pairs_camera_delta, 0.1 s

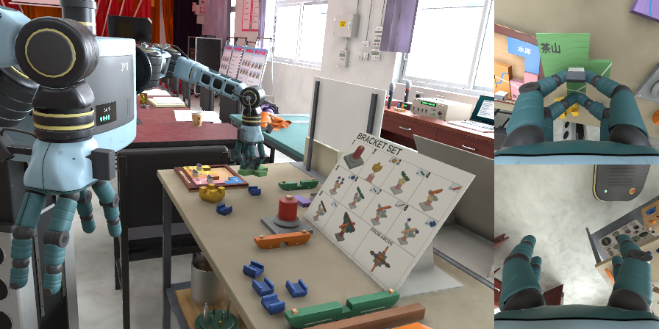R -202 97 488, -6 96 29, 19 -27 94, 112, tips 19 -66 131, 19 66 131, -19 66 131, -19 -66 131. L 5 2 1364, -5 96 28, 63 25 -74, 15, tips 19 15 130, 19 -17 131, -19 -5 127, -19 6 126. Base. Camera 503, 6 -96 -29

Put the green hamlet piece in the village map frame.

R: position x=+0 y=+0 z=+0 | L: position x=-41 y=-22 z=+59 rotation rx=-0.2 ry=+5.1 rz=+2.1 grip=-15 thumb thumb_x=+0 thumb_y=-22 thumb_z=-12 index index_x=+0 index_y=+35 index_z=-21 middle middle_x=+0 middle_y=+22 middle_z=-14 ring ring_x=+0 ring_y=-22 ring_z=-14
